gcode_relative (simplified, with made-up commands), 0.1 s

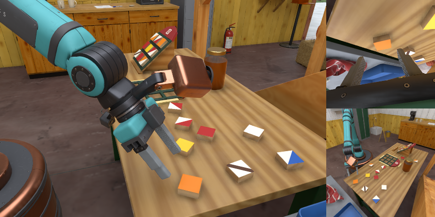R 802 -224 76, 59 -15 -79, 25 97 0, 66. Camera 815 -597 404, -6 87 -49, 100 7 0

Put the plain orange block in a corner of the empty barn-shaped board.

G4 P0
